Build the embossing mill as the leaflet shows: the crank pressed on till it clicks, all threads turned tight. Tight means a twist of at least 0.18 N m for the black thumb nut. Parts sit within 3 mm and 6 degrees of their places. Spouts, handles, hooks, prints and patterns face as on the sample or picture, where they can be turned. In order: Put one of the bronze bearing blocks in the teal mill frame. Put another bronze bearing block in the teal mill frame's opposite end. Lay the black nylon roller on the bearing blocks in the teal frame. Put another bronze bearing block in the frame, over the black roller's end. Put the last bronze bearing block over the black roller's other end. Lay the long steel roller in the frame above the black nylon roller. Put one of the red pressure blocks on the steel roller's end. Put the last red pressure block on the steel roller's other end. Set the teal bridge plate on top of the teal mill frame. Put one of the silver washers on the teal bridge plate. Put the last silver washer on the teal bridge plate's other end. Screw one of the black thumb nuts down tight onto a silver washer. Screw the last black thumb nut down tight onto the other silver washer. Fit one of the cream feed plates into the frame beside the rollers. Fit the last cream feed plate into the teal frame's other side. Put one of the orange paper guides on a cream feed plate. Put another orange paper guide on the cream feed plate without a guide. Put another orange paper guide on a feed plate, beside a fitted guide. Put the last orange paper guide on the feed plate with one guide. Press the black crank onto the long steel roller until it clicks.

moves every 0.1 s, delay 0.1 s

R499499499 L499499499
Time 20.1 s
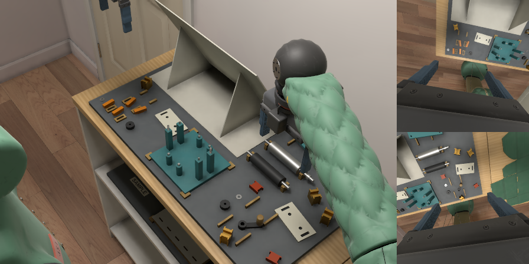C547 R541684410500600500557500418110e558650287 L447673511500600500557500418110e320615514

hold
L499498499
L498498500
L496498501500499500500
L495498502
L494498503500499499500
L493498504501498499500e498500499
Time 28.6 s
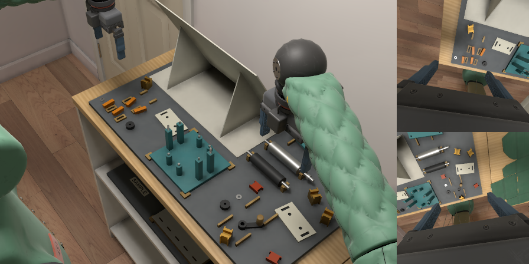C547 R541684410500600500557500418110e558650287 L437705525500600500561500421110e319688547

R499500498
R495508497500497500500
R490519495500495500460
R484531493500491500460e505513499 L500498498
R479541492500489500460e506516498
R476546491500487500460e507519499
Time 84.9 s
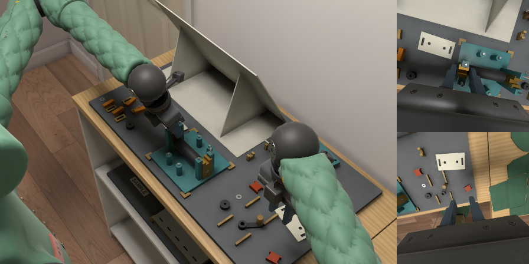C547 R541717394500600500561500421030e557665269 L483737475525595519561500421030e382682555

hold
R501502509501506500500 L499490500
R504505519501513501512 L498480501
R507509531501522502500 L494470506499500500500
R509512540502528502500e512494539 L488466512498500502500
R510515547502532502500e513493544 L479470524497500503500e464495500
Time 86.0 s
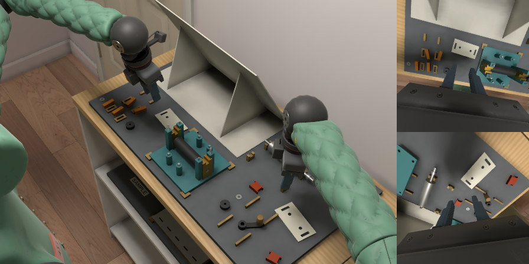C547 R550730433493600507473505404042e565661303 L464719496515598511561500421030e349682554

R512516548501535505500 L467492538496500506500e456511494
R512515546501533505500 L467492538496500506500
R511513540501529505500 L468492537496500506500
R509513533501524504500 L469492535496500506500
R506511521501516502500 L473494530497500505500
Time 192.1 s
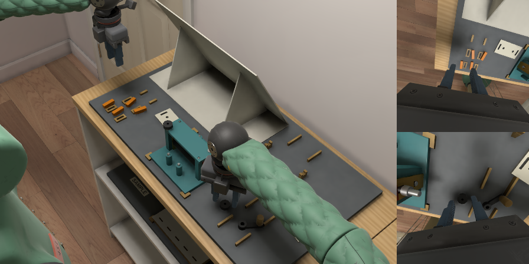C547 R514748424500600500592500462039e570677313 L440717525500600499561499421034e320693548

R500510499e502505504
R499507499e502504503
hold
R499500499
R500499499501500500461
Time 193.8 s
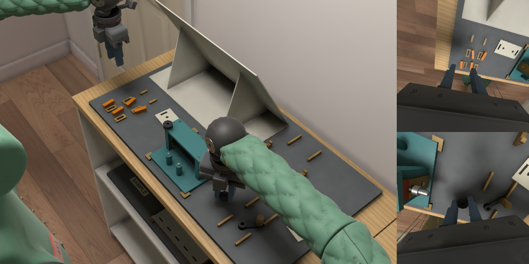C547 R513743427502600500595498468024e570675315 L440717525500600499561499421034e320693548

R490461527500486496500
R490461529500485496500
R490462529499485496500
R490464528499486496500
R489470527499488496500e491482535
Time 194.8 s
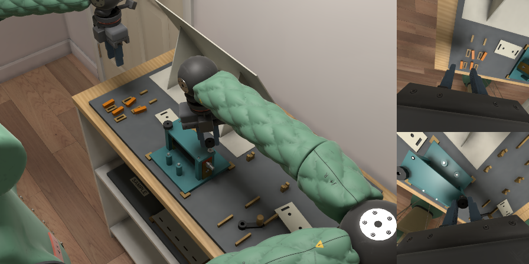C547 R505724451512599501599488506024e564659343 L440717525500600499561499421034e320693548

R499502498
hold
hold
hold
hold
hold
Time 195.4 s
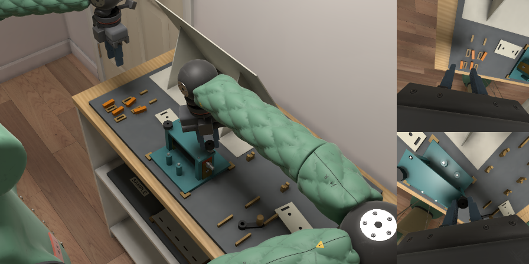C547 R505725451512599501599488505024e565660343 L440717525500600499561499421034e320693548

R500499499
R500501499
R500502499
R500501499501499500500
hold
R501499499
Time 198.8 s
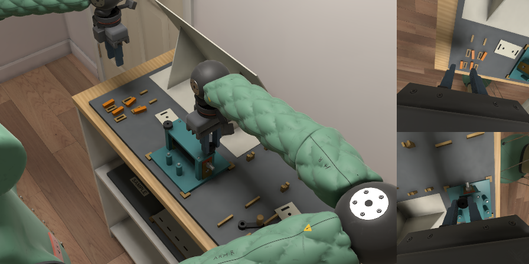C547 R506727451501600499415500447023e558643340 L440717525500600499561499421034e320693548

R500498499503553498500
R500498499502554498500
R500498499502555498500e485477506
R500498499502554498500
R500498499501554498500e482474508
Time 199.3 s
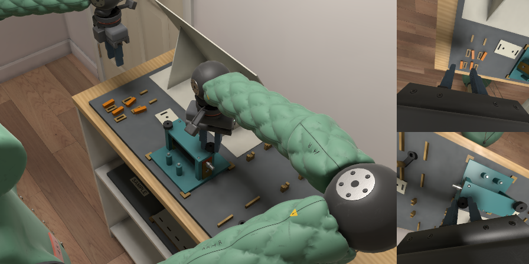C547 R506727451500600500408500540023e552632340 L440717525500600499561499421034e320693548

R500498499501554498500
R500498499501554499500
R500498499501553499500e479474511
R500498499501554499500
R500498499501554499500
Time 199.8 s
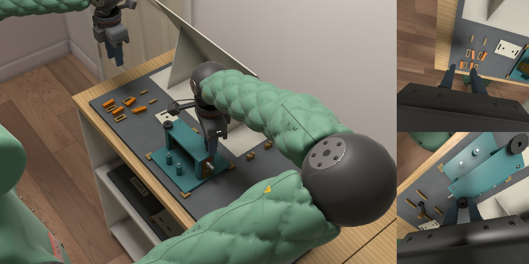C547 R505727451501600501481499598023e543618342 L440717525500600499561499421034e320693548

R500498499501554499500e473474513
R500498499501551500500
R500498499501532500500
R500498499501512499500
hold
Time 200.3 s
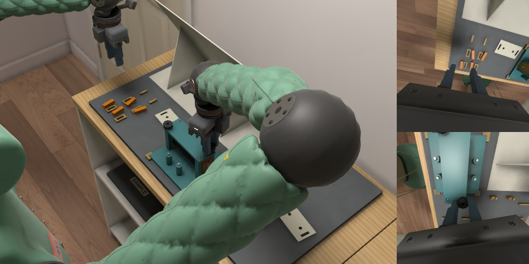C547 R506727451501600500562499578023e530605346 L440717525500600499561499421034e320693548

hold
R500498499501500500510
R500498499501500500509
hold
hold
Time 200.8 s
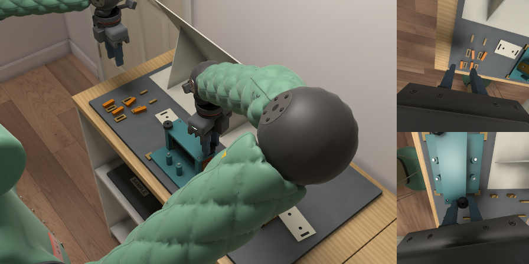C547 R506727451502600500564499577033e530605346 L440717525500600499561499421034e320693548

R500498498501496500500
R500498498500477500500
R500499498499457500500e525525499
R500500499499446500500
R500499499500444500500
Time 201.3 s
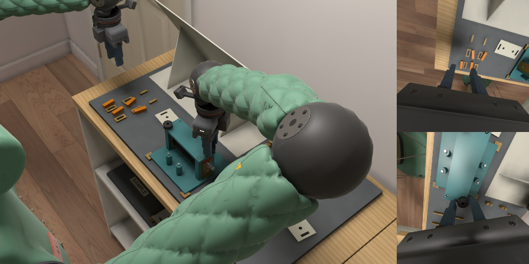C547 R506727451502600500518499598032e537613343 L440717525500600499561499421034e320693548

R500499499500444499500
R499499498499445499500e522530501
R499499499499444499500
R499499499499445500500e519529502
R500499499499445500500
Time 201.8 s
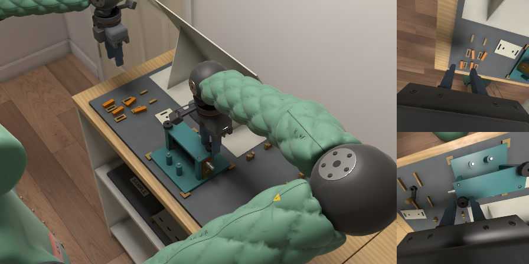C547 R506727451502600501433501574032e547625341 L440717525500600499561499421034e320693548

R500499498499445500500e517527503
R500499498499445500500
R499499499499444500500e514526504
R500499499499444500500
R500498499499444500500e512524503
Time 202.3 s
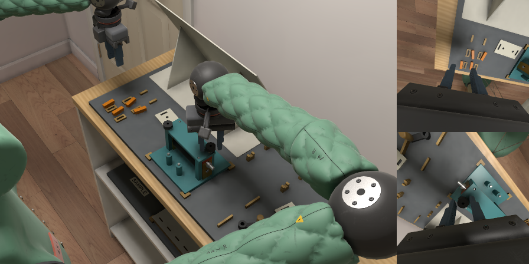C547 R506727451502600501401502483032e555637340 L440717525500600499561499421034e320693548

R499499499499445500500
R499499499500444499500e510522504
R499500498499444500500
R500498498499445500500e508521504
R500499499499445500500
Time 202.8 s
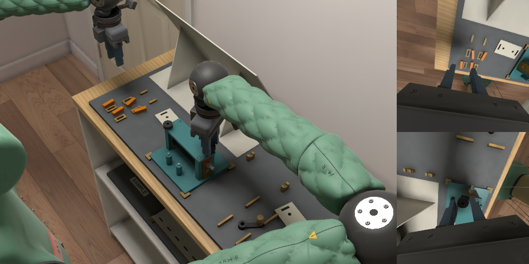C547 R506727451502600501471501404032e562650340 L440717525500600499561499421034e320693548

R500499499499444500500e507520504
R500499499499445500500
R499499499499445499500e506519506
R499499499499444499500
R499499498499443500500e505518505
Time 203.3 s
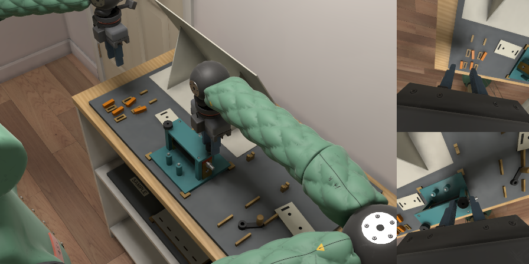C547 R506727451502600501565499424032e565660341 L440717525500600499561499421034e320693548

R500499498499444500500
R500498499499444500500e505517504
R500499499499444500500
R500499499499447500500e503515506
R500499498500466499500
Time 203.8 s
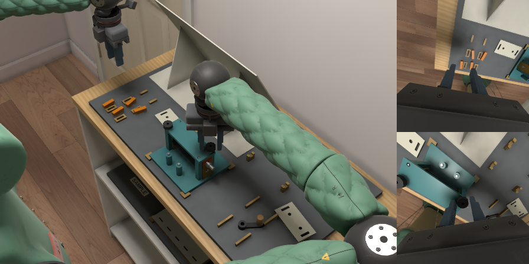C547 R506727451501600500599499514032e567667341 L440717525500600499561499421034e320693548

R499498499500487499500
R499498498500498500500
hold
R500499499500500500468
R500499499
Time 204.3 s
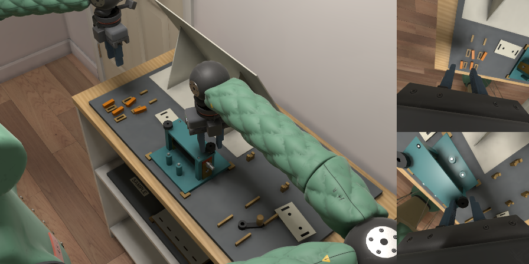C547 R506727451502600501597498525032e567668341 L440717525500600499561499421034e320693548

hold
hold
R500499499501504500500
R500499499501522500500
R500499499501542500500e497491503
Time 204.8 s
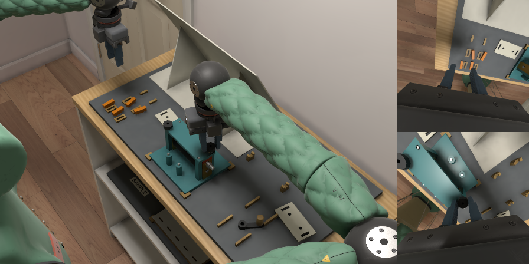C547 R506727451502600500599498513024e567667341 L440717525500600499561499421034e320693548

R500499499501552500500
R500499499502555500500e496487501
R500499499502554500500
R500499499502555500500e496488501
R500499499502554500500
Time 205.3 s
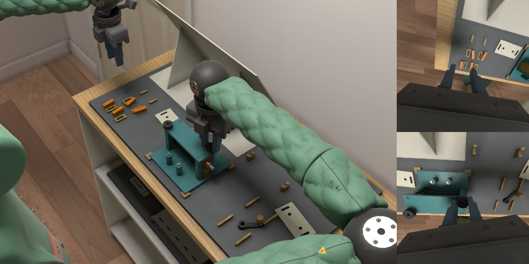C547 R506727451502600500574499433024e565661341 L440717525500600499561499421034e320693548

R500499499502555500500e496488501
R500499499503554500500
R500499499503554499500e494485501
R500499499503554499500
R500499499503554500500e493484501
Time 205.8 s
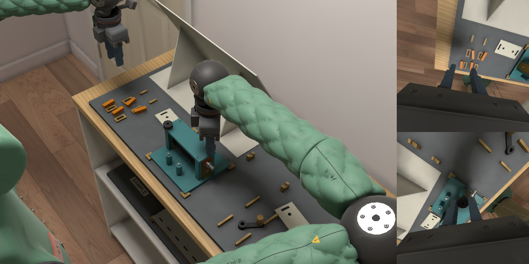C547 R506727451502600499485499401024e562653341 L440717525500600499561499421034e320693548

R500499499503554500500
R500499499503555499500
R500499499504555498500e492483501
R500498499504556498500
R500498499503555498500e489479503
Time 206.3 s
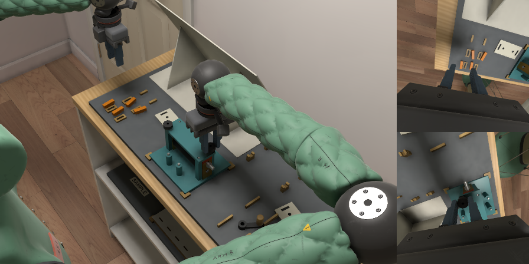C547 R506727451500600499409500459024e558644340 L440717525500600499561499421034e320693548

R500498499502554498500
R500498499502554498500e486476506
R500498499502554498500
R500498499501554498500
R500498499501554498500e483476509
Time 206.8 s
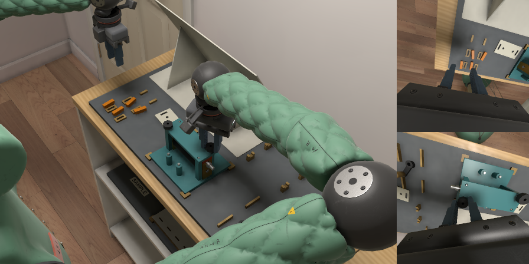C547 R506727451500600501415500553024e552632340 L440717525500600499561499421034e320693548

R500498499501555498500
R500498499501555498500e479473510
R500498499501555499500
R500498499501555499500e476473512
R500498499501555500500
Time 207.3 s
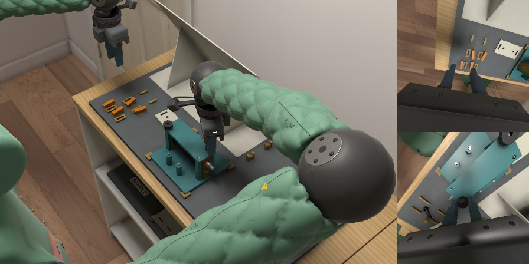C547 R506727451501600501497499600024e543619342 L440717525500600499561499421034e320693548

R500498499501555500500e472472513
R500498499501555500500
R500498499502551499500
R500498499502532499500
R500498499501512499500
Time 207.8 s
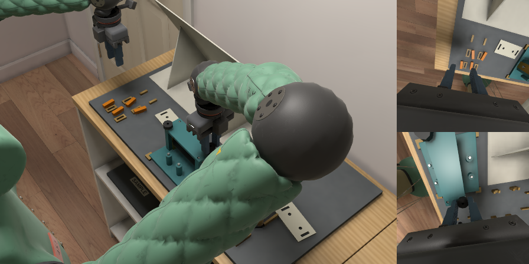C547 R506727451501600500579499561024e528604347 L440717525500600499561499421034e320693548

hold
hold
R500498499501499499510
R500499499501496499508
R500499499501478499500
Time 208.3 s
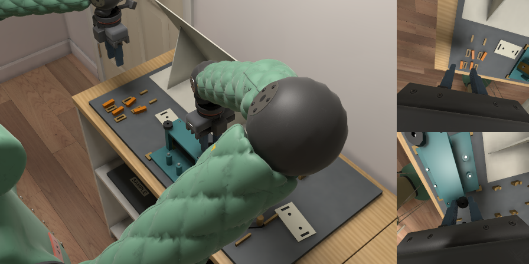C547 R506727451501600500581499558034e526602347 L440717525500600499561499421034e320693548

R500499498500457499500
R501500498500446500500
R501499499500445500500
R500499499499445500500e527531499
R498499499499445499500
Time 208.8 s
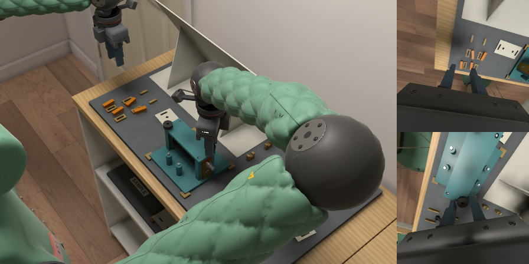C547 R506727451501600501503499600032e541616343 L440717525500600499561499421034e320693548

R498499499499445499500
R499499498499445500500
R501499498499445500500e520529501
R501499498499444500500
R500499499499444500500e517527502
